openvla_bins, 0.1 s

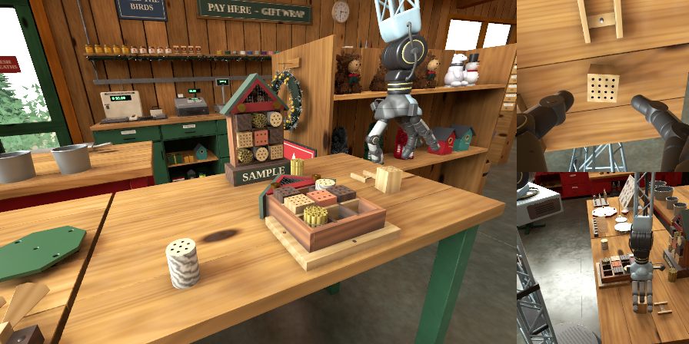R 408 -56 726, 8 94 34, 98 -14 17, 77, tips 0 -51 176, 30 125 157, 0 49 178, -30 124 157. Base. Camera 325, -5 -94 -33

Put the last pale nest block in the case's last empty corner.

128 132 129 128 128 128 129 128 129 128 128 128 128 128 128 128 128 128 128 128 128 128
